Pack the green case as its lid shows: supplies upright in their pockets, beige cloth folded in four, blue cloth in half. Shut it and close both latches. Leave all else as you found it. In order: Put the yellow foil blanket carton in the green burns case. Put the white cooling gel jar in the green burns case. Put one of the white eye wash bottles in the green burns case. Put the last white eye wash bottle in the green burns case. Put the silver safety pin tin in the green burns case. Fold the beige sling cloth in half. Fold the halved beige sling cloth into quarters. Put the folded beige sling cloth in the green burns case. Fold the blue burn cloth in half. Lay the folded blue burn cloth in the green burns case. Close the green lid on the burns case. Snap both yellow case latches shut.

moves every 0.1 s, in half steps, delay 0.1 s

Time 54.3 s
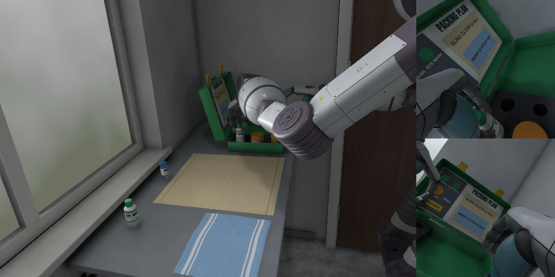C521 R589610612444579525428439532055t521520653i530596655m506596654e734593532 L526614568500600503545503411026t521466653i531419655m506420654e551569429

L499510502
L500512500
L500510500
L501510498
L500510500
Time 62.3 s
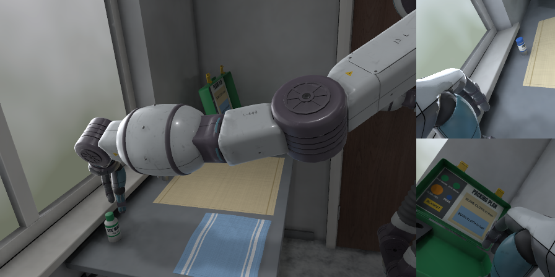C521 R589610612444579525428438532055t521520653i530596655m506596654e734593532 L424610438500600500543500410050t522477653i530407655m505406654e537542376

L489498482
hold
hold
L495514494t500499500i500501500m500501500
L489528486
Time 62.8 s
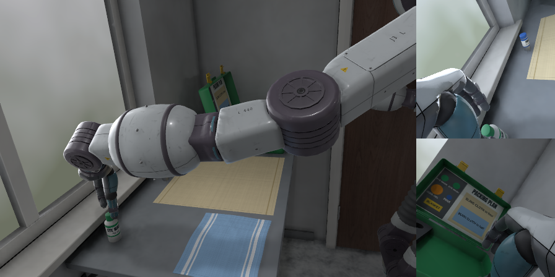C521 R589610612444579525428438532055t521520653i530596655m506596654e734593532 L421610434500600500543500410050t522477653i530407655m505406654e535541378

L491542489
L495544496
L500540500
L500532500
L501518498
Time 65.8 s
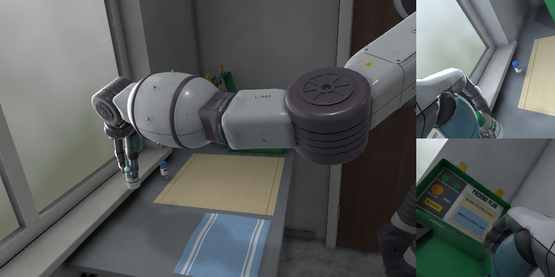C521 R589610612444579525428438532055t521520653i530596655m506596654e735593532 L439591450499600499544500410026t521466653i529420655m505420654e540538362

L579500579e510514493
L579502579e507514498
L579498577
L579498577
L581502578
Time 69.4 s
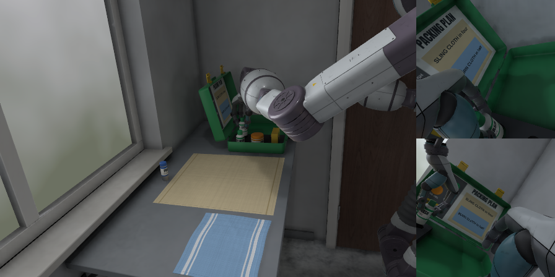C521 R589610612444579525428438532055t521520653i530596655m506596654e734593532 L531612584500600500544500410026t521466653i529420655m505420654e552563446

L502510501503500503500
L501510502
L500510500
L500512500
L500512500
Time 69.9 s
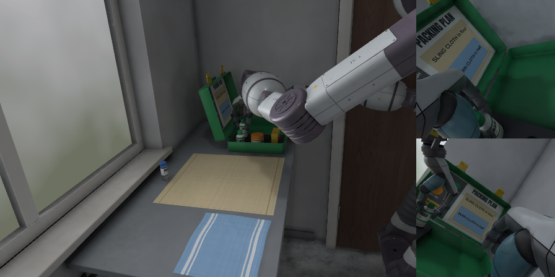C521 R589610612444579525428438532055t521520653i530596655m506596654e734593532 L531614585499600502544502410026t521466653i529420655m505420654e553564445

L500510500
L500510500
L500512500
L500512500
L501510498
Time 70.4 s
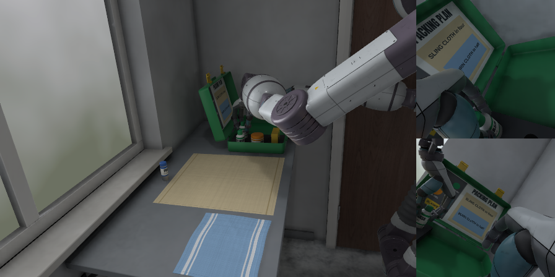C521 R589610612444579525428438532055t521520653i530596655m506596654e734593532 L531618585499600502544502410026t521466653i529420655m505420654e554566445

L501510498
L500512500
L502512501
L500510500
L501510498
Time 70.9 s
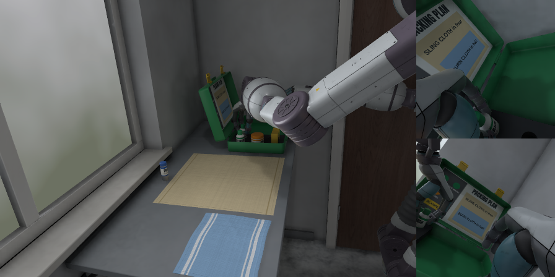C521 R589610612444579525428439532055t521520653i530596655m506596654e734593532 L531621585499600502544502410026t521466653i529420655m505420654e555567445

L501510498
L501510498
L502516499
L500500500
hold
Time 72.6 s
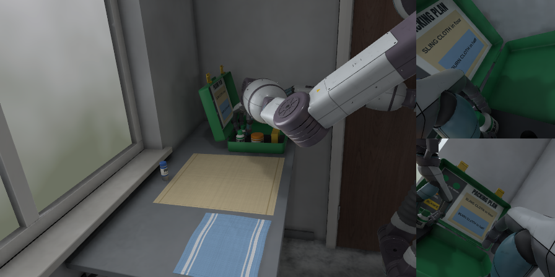C521 R589610612444579525428438532055t521520653i530596655m506596654e734593532 L531622585499600502544502410030t521468653i529417655m505418655e555567445

Lt500507500i500492499m501491499
Lt500504500i500495499m501494500
Lm501498500
Lt500499500i501501500
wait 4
L500494500
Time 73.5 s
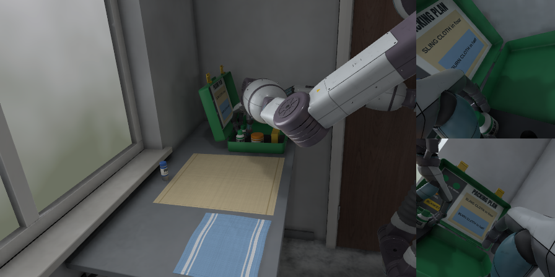C521 R589610612444579525428438532055t521520653i530596655m506596654e734593532 L531622585499600502544502410043t521474653i530410654m506410654e555567445

L500474500
L499452496
L497434476
L495430453500502500500
L490452422500506500500e468490424
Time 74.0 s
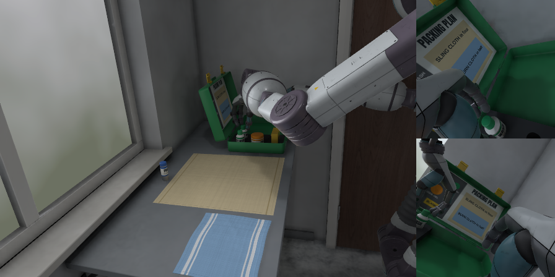C521 R589610612444579525428438532055t521520653i530596655m506596654e734593532 L531611581498600502543503410043t521474653i530410654m506410654e552565443

L486480398499508498500e471496400
L483496387499508498500e478500389
L484498385499508498500e483500389
L479498387499508498500e486494392
L469500391499508498500e487488396
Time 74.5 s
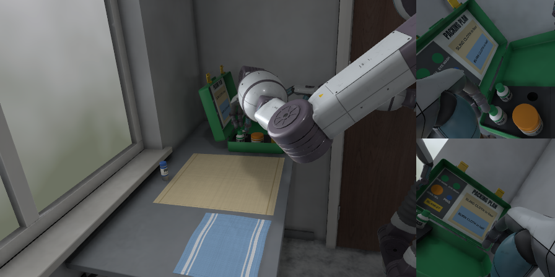C521 R589610612444579525428438532055t521520653i530596655m506596654e735592532 L527605554498600502537503407043t521474653i530410654m506410654e546564417

L453498399499508498500e486478404
L436500404497508497500
L420500418499508498500
L408500431498506499500
L399500447498506499500
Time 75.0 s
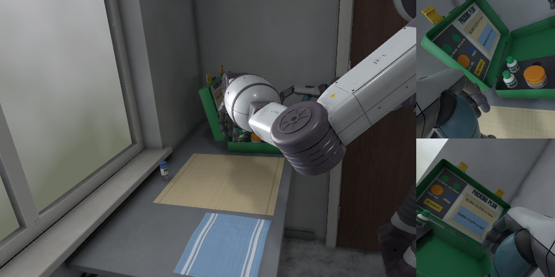C521 R589610612444579525428438532055t521520653i530596655m506596654e735593532 L514605531499600502531502405043t521474653i530410654m506410654e542559393

L392500462498506499500
L388502469499504498500
L389502472498504499500
L389500474500506500500
L391500474
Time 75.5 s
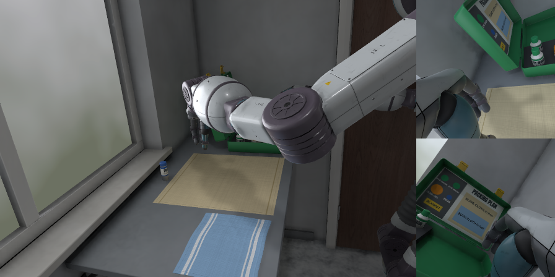C521 R589610612444579525428438532055t521520653i530596655m506596654e734593532 L485605521500600500526500403043t521474653i530410654m506410654e538551393

L391500474499504502500e480470540
L391502474499504502500e480468548
L393504475499504502500
L405514476499504502500
L439526486
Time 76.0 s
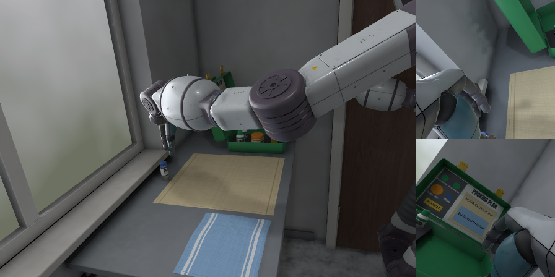C521 R589610612444579525428439532055t521520653i530596655m506596654e734593532 L453606514501600501520501402043t521474653i530410654m506410654e533544405

L474536495
L496530499498500501500
hold
L500498500
hold
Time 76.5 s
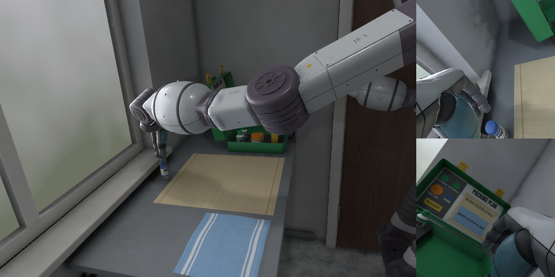C521 R589610612444579525428438532055t521520653i530596655m506596654e734593532 L447611513500600500519500402043t521474653i530410654m506410654e533544413

hold
hold
L501520502t500499500
L501542502t501495500i500503500m500501500
L501552502t500499500i500501500m500501500
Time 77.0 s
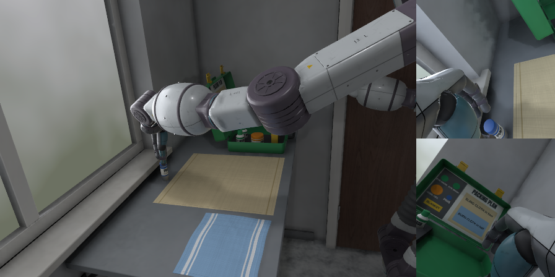C521 R589610612444579525428438532055t521520653i530596655m506596654e734593532 L447612513500600500520500402043t521474653i530410654m506410654e533544414

L499540502t500496500i500503500m500502500
L500524500t500502500i500499500m500501500
hold
L500500500
hold
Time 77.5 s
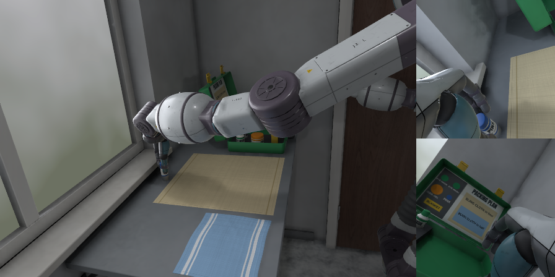C521 R589610612444579525428438532055t521520653i530596655m506596654e734593532 L447621513500600500520500402040t521472653i530412654m506412654e535547418

hold
hold
Lt500497500i500503500m500503500
Lt500496500i500504500m500504500
Lt500496500i500504500m500504500
Lt500496500i500504500m500505500
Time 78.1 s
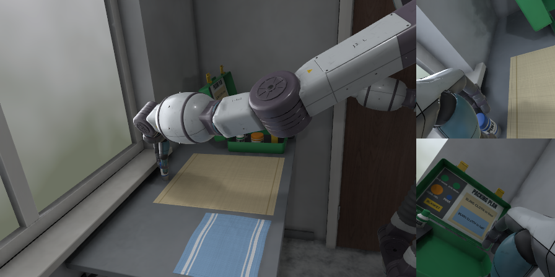C521 R589610612444579525428438532055t521520653i530596655m506596654e734593532 L447621513500600500520500402036t521470653i530414654m506414654e535547418

Lt500497500i500504500m500504500
Lt500497500i500504500m500505500
Lt500497500i500504500m500505500
Lt500497500i500504500m500505500
Lt500496500i500504500m500505500
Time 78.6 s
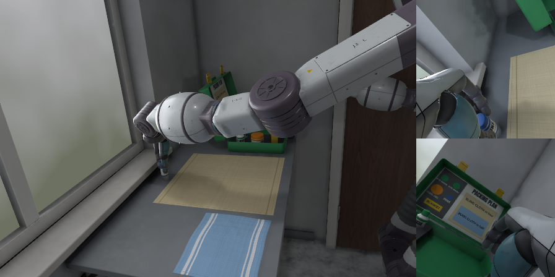C521 R589610612444579525428438532055t521520653i530596655m506596654e734593532 L447621513500600500520500402025t522466653i530420654m506421654e535547418

Lt500496500i500505500m500505500
Lt500501500i500505500m499500500
Li500505500m500499500
Lt501487497i499507498m500505498
Lt502474492i499512495m501509496
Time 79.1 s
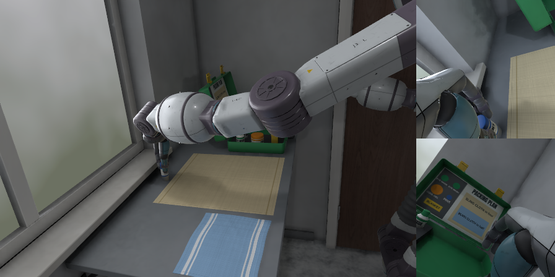C521 R589610612444579525428438532055t521520653i530596655m506596654e734593532 L447621513500600500520500402020t522465653i530426655m506424655e535547418

L500488500t502481495i500508497m500506498
L500464500t502480494i500511496m500507497
L500436500t502478493i500513495m500508497e485476473
L500414500t502476492i499514494m501509496e482466468
L508402502t502475491i499515494e482466463
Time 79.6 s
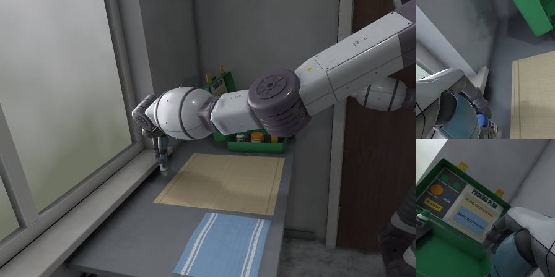C521 R589610612444579525428438532055t521520653i530596655m506596654e734593532 L447614513500600500520500402015t522461653i530426654m505425654e533545414

L522398511t503471489i499517493m501511495e486470463
L545416517t502475491i499515494m501510496e492480458
L572438525t502472490i499517493m501511495
L590466533t503469488i499520492m501512495
L598484535t503467487m501513494
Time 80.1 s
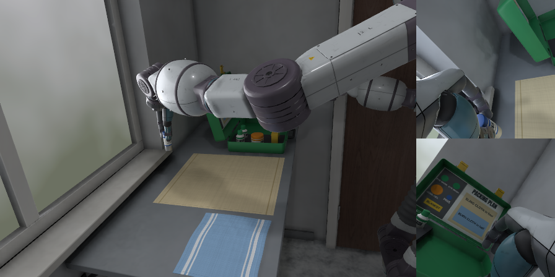C521 R589610612444579525428438532055t521520653i530596655m506596654e734593532 L457591516499600500520500402015t522461653i530426654m506425654e530539403

L599494538
L601500538
L601500538e510514486
L600500536e509512492
L599498539e508514500
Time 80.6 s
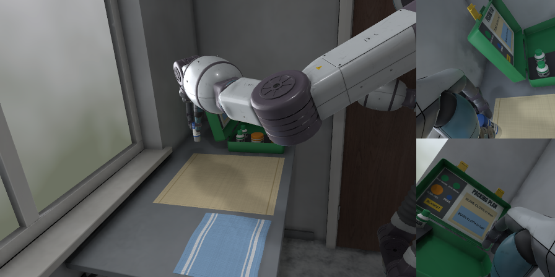C521 R589610612444579525428438532055t521520653i530596655m506596654e734593532 L484590526499600500520500402014t522461653i530426654m506425654e533543397

L600502544e507520510
L596500549e506520521
L592500556e507518531
L590498564e506516543
L587500567e508516552
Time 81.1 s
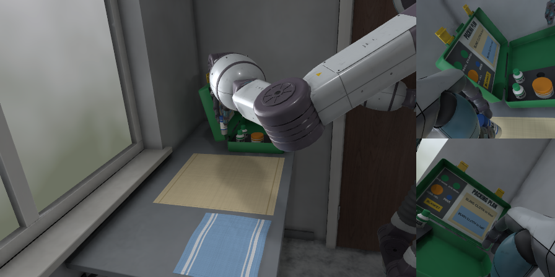C521 R589610612444579525428438532055t521520653i530596655m506596654e734593532 L510590538499600500520500402014t522461653i530426654m506425654e535548401

L581502572501502498500e507516560
L576498576
L573500580t503470489i499519493m500512495
L569500583t502477492i499514495m500510496
L565502584
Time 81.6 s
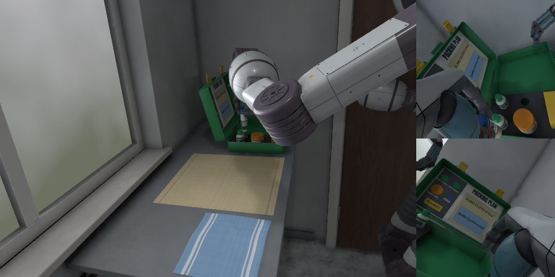C521 R589610612444579525428439532055t521520653i530596655m506596654e734593532 L532590557500600500519500402014t522461653i530426654m506425654e537552418

L563508583
L556526573t502474491i499517494e523512569
L544546557t502471489i499519492m501512495e525518551
L529560536t503468487i500521491m501513494e525526530
L516570517e524530511
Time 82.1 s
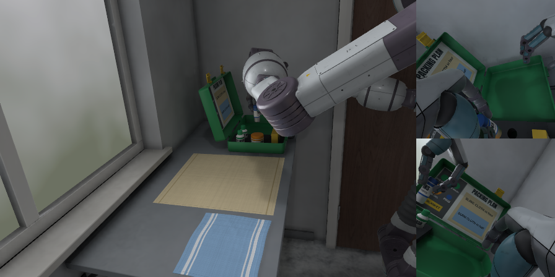C521 R589610612444579525428439532055t521520653i530596655m506596654e734593532 L546593576501600500519499402015t522461653i529426654m505425654e543555438

L505566506m502513494
L500556500
L501538498t502471489i497516493
L500518500t501478492i497512495m501511495
Lt501479493i498512496
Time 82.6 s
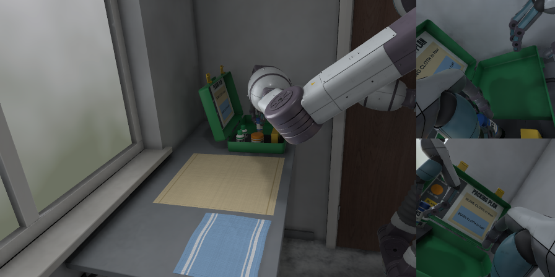C521 R589610612444579525428439532055t521520653i530596655m506596654e734593532 L550610579501600500519500402013t522460652i531428653m505425655e548562439

hold
L501500498
L502500499501500502500
L505504497502500507500
L507508498504500507500
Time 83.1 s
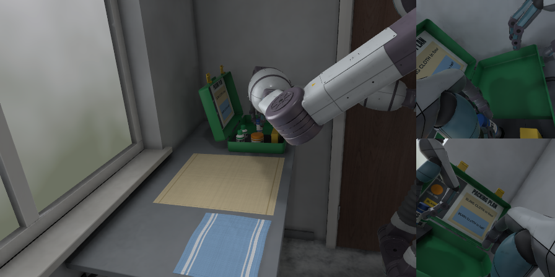C521 R589610612444579525428438532055t521520653i530596655m506596654e734593532 L550611579500600501519501402014t522460652i531427654m505425655e549562439

L505508497505500506500
L502510499
L502512501
L502512501
L500510500
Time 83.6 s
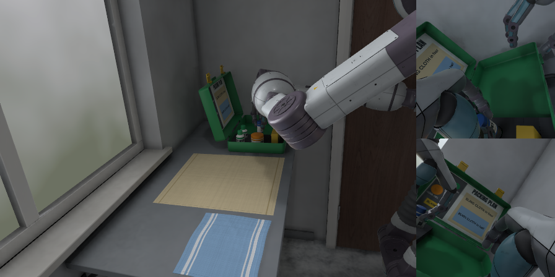C521 R589610612444579525428438532055t521520653i530596655m506596654e734593532 L551613579496600503519504402014t522460652i531427654m505425655e550564437

L498510499
L500512500
L501512498
L501510498
L500510500
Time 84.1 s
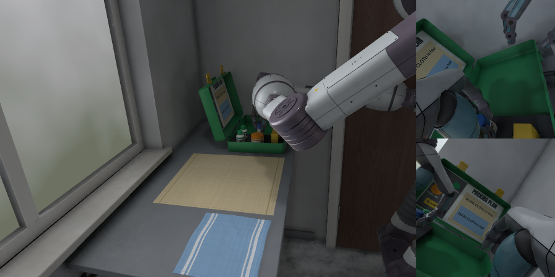C521 R589610612444579525428439532055t521520653i530596655m506596654e734593532 L550616579496600503519504402014t522460652i531427654m505425654e551566437

L500512500t502475491i498515494m502513494
L501512498t503472490i498517493m502514494
L501510498t502478493i499513495m501512495
L501510498t502475491i499514494m501513494
L501512498t503472489i499517493m501514493
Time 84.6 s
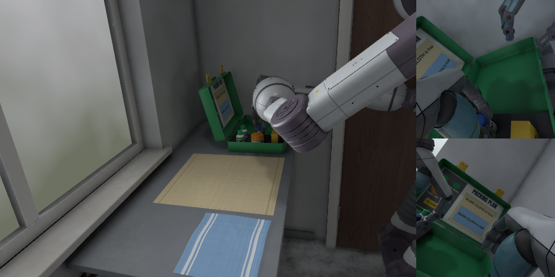C521 R589610612444579525428438532055t521520653i530596655m506596654e734593532 L550619579496600503519504402014t522460652i530427654m505425655e552567437

L501512498t503468488i499519492m502515493
L501512498t503469488
L501510498
L501514498
L500500500500500500500
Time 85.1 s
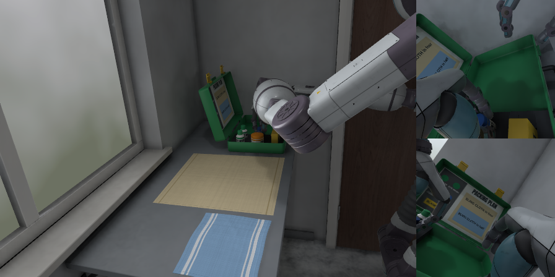C521 R589610612444579525428438532055t521520653i530596655m506596654e734593532 L550621579496600504519504402013t522459652i532428653m505425654e552567437

hold
hold
hold
hold
hold
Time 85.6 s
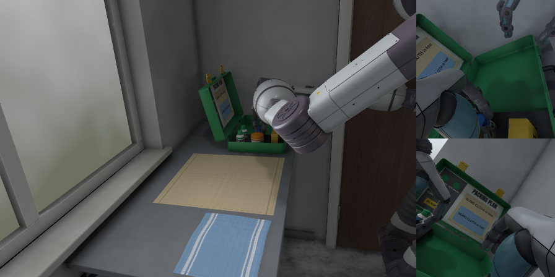C521 R589610612444579525428439532055t521520653i530596655m506596654e734593532 L550621579496600504519504402013t522460652i532428653m505424654e552568437

Rt500499500i500501500m500501500 Lt502475491i498515494m501513494
Rt500495500i500505500m500505500 L501500498t501490497i499506498m500505498
Rt500492500i500508500m500508500 Lt500501500i500499500m500499500
Rt500489500i500510500m500510500
Rt500489500i500511500m500511500 Lt500501500
Rt500490500i500510500m500510500 Li500499500m501500500
Rm500506500 Lt500502500i500498500m500498500
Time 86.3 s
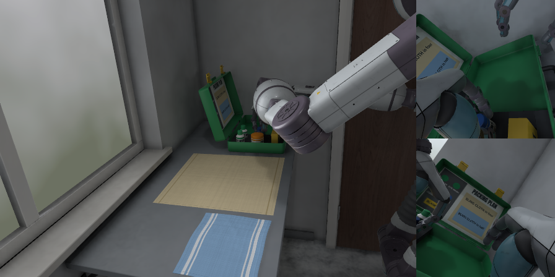C521 R589610612444579525428438532078t521509654i530607655m506607654e734593532 L550621579496600504519504402017t522462653i532426654m505422655e552568437

Lt500507500i500493500m500494499
Lt500511500i499487500m500489499
Lt500511500i498485500m501488499
Lt500511500i498487500m500489500
Lt500510501i499489501m500491501
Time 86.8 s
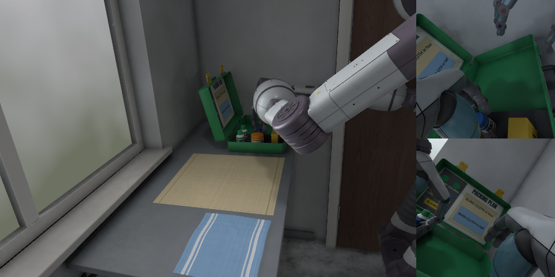C521 R589610612444579525428438532090t521503653i530613655m506613654e734593532 L550621579496600504519504402039t522472653i531413654m506411654e552568437

Lt500511501i500490501m500491501
Lt500510500i500491500m500491500
Lt500506500
Li500497500
hold
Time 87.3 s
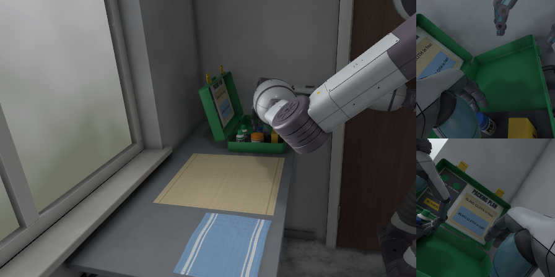C521 R589610612444579525428438532090t521503653i530613655m506613654e734593532 L550621579496600504519504402068t522486653i530398654m506397654e552568437

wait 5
R499500498 L500496500
R494500479501492496500 L500478500
R485500458502484492500 L500456500
R475498436505476489500 L494432492498500499500
R468498418506470487500 L489418480498502499500
